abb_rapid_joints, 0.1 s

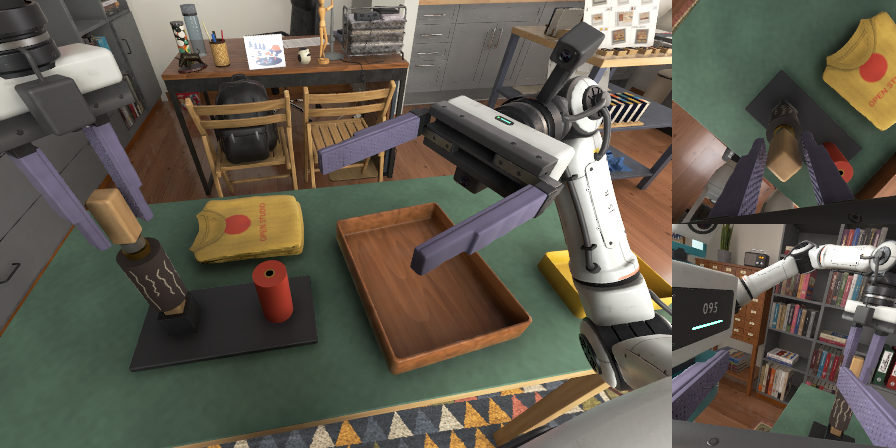R joints 24 37 9 119 -49 89 -41, 323 -133 311, -16 98 -7, 99 16 4, 128. L joints 131 21 -118 85 -51 85 92, 472 105 237, 0 0 -100, 64 -77 0, 42. Torso joints 298. Base. Head -22 43. Camera 147 -30 472, 68 -27 -69, -37 -93 0
T_ROB_R: MoveAbsJ [23.9,36.8,8.9,118.7,-48.9,88.5,-41.0], vmax, fine, tool0;
T_ROB_R: g_MoveTo 128.0;
T_ROB_L: MoveAbsJ [131.2,20.8,-117.9,85.1,-50.8,84.8,92.4], vmax, fine, tool0;
T_ROB_L: g_MoveTo 42.3;
Set_torso [297.9];
Set_base [0.0,0.0,0.0];
Set_head [-21.7,43.3];

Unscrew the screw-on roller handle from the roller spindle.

T_ROB_L: MoveAbsJ [128.0,22.2,-112.9,85.1,-54.6,87.4,68.6], vmax, fine, tool0;
Set_base [-0.1,0.0,0.0];
